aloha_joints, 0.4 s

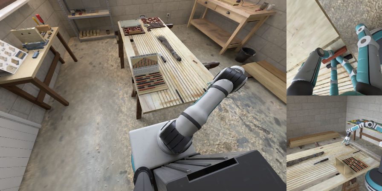R joints 64 61 61 5 54 -156, 384 -631 772, 9 -3 -100, 1 100 -3, 11, tips 0 -14 146, 89 -29 145, 8 10 146, -9 11 145, -90 -29 145. Torso joints 604. Base. Head -15 56. Camera 10 165 1539, 54 -14 -83, -26 -97 0
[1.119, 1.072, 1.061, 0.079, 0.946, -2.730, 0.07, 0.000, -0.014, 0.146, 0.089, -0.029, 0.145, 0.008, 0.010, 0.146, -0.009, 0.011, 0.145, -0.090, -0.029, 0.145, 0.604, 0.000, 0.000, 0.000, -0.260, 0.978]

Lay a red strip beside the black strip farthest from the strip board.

[1.120, 1.088, 1.044, 0.080, 0.945, -2.730, 0.00, 0.000, -0.006, 0.141, 0.089, -0.029, 0.146, 0.008, 0.003, 0.143, -0.009, 0.005, 0.143, -0.090, -0.029, 0.145, 0.604, 0.000, 0.000, 0.000, -0.257, 0.978]
